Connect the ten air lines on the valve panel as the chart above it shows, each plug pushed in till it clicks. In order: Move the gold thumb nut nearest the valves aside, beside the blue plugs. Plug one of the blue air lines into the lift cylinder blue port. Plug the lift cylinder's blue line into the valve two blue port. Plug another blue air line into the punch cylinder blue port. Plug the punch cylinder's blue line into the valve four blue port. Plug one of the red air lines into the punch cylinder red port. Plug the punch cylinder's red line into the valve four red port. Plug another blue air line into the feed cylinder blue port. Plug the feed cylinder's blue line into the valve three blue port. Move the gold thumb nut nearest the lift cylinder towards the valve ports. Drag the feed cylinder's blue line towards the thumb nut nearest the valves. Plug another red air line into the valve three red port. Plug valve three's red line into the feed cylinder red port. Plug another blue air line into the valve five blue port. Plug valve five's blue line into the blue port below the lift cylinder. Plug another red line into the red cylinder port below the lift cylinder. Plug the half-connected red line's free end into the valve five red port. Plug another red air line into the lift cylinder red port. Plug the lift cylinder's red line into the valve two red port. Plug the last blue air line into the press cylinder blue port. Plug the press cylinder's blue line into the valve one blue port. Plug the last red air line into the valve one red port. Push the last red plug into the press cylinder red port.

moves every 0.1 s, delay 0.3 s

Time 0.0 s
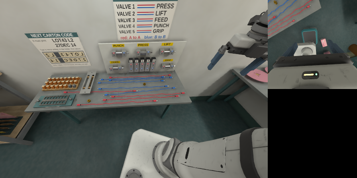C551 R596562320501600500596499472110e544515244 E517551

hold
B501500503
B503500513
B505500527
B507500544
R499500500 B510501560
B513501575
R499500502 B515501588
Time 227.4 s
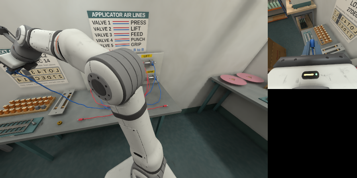C537 R363540335415552506506499600015e492525287 E471537

R494468490
hold
R500499501500500501500
hold
hold
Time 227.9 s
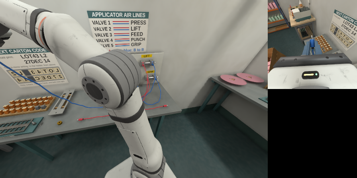C537 R359517328410543510511500599015e490525286 E471537

R500500500
hold
hold
R485497488501500503500
R470494476501500506500
R462494468501499508500
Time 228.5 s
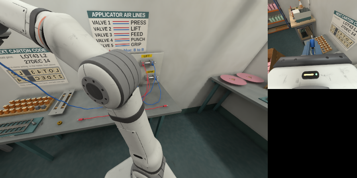C537 R359517328410542510511500599015e490525286 E471537

R466494471501499508500
R480495483
R493498493500500502500
hold
hold
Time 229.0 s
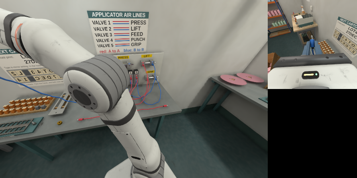C537 R345515317406533510510500599015e483527284 E471537

hold
hold
hold
R500500500
hold
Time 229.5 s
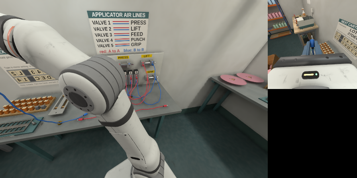C537 R344514316405531510510500599015e482528284 E471537

hold
hold
hold
hold
hold
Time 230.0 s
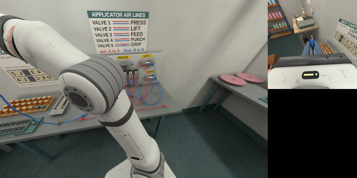C537 R344514316405531510510500599015e482528284 E471537

hold
hold
hold
R518495515499504498500
R536491531498509496500
R546487539498511495500
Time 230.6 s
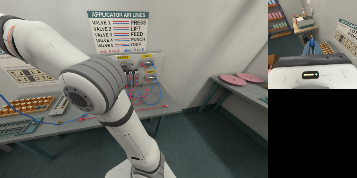C537 R344514316405531510510500599015e482528284 E471537

R544489537498511494500
R542490537498511494500
R545489538498511494500
R545488537498511494500
R544490537498511494500
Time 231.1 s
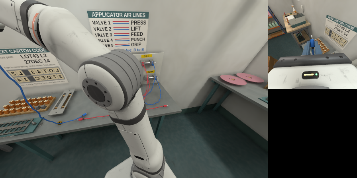C537 R365509334412539525528502596015e493524284 E471537

R544491537497511494500
R545493537497511494500
R546497536497512494500
R547500535497512494500
R548503534497512495500
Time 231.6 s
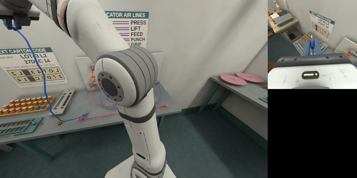C537 R388504354422550539546503589015e499523286 E471537

R549506534496511495500
R549510532496511495500
R548513531496512494500
R548517529495512494500
R548519528495511495500
